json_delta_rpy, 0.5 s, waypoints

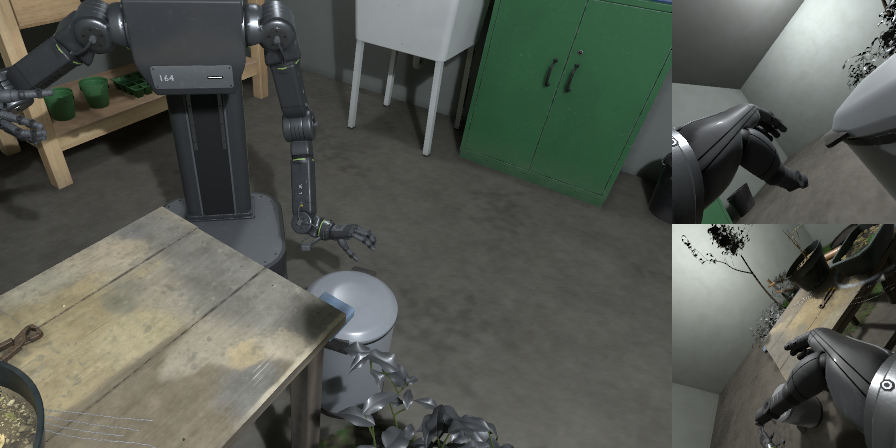R 400 -249 881, -5 99 -9, 96 2 -29, 81, tips 13 -10 103, 18 89 104, 3 90 105, -11 90 102, -24 88 86. L 313 434 377, 45 66 -60, -30 -51 -80, 63, tips 13 -1 105, 18 -76 105, 3 -77 105, -10 -77 103, -23 -78 91. Camera 1313 146 1292, -77 15 -62, 16 99 5

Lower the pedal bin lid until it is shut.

{"right": {"position": {"x": -0.4, "y": -0.4, "z": 0.2}, "rotation": {"roll": 0.0, "pitch": -0.1, "yaw": 0.0}, "thumb": {"thumb_x": 0.0, "thumb_y": 0.1, "thumb_z": 0.0}, "index": {"index_x": 0.0, "index_y": -0.1, "index_z": 0.0}, "ring": {"ring_x": 0.0, "ring_y": -0.1, "ring_z": 0.0}}, "left": {"position": {"x": -51.9, "y": -24.6, "z": 51.6}, "rotation": {"roll": 0.7, "pitch": -0.5, "yaw": 0.0}, "grip": 0.77, "thumb": {"thumb_x": -0.1, "thumb_y": -0.2, "thumb_z": 0.0}, "index": {"index_x": 0.0, "index_y": 0.3, "index_z": 0.0}, "middle": {"middle_x": 0.0, "middle_y": 0.3, "middle_z": 0.0}, "ring": {"ring_x": 0.0, "ring_y": 0.3, "ring_z": 0.0}, "little": {"little_x": 0.4, "little_y": 0.3, "little_z": 0.2}}}
